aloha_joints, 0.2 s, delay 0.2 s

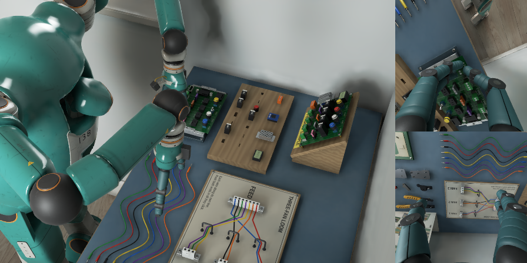R joints 93 66 -66 113 103 -95 -22, 401 -180 261, 0 0 -100, 0 100 0, 126, tips 0 -75 146, 12 74 147, -12 74 147. L joints 84 94 -109 135 76 -47 23, 284 303 48, 5 -15 -99, -80 59 -13, 4, tips 0 12 145, 12 -4 145, -12 -13 147. Torso joints 487. Base. Camera 654 -1151 1357, -14 72 -68, 97 24 5
[1.466, 1.633, -1.900, 2.354, 1.328, -0.814, 0.398, 0.03, 0.000, 0.012, 0.145, 0.012, -0.004, 0.145, -0.012, -0.013, 0.147, 1.626, 1.151, -1.144, 1.968, 1.806, -1.662, -0.379, 1.00, 0.000, -0.075, 0.146, 0.012, 0.074, 0.147, -0.012, 0.074, 0.147, 0.487, 0.000, 0.000, 0.000]

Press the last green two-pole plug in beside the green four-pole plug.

[1.465, 1.632, -1.901, 2.353, 1.327, -0.813, 0.398, 0.11, 0.000, 0.017, 0.145, 0.012, -0.012, 0.146, -0.012, -0.016, 0.147, 1.627, 1.152, -1.144, 1.969, 1.806, -1.662, -0.379, 1.00, 0.000, -0.075, 0.146, 0.012, 0.074, 0.147, -0.012, 0.074, 0.147, 0.487, 0.000, 0.000, 0.000]
